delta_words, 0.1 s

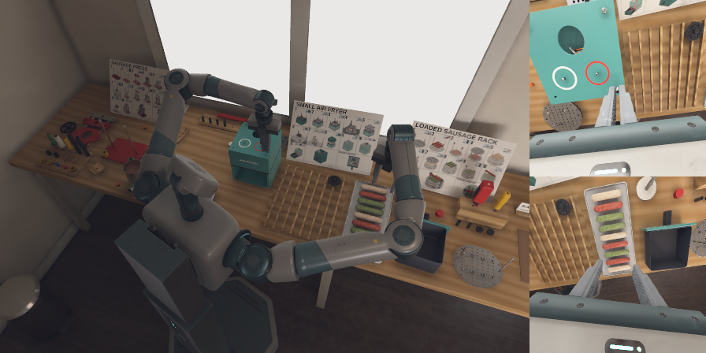R 401 1128 849, 0 100 0, 80 0 -61, 62. L -41 1186 1101, 0 100 0, 94 0 -33, 8. Base. Camera 1446, -3 78 62, 100 4 0

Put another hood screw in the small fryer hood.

R right 0 tipaway 0 L left 1 down 1 close 8 B500500500
